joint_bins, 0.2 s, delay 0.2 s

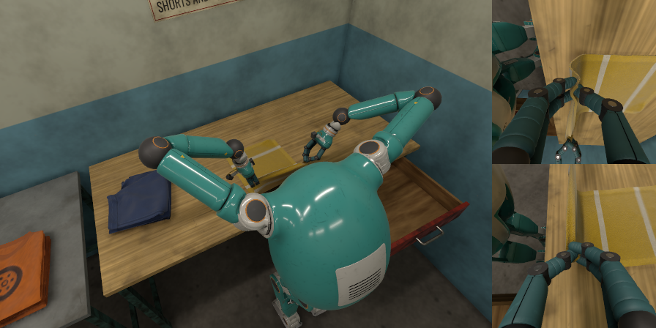R joints 92 103 -84 141 121 -40 40, 315 -167 947, 0 63 -77, 100 0 1, 0, tips 0 -2 145, 12 0 145, -12 9 148. L joints 142 70 -121 140 -75 42 83, 318 106 950, 0 -26 -96, 100 1 0, 0, tips 0 6 146, 12 -4 148, -12 -5 147. Torso joints 441. Base. Camera -370 388 1871, 63 -24 -73, -43 -90 -8

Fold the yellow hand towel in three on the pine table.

127 120 130 115 135 125 121 0 128 128 128 128 128 128 128 128 128 127 124 125 115 136 127 114 0 128 128 128 128 128 128 128 128 128 127 128 128 128
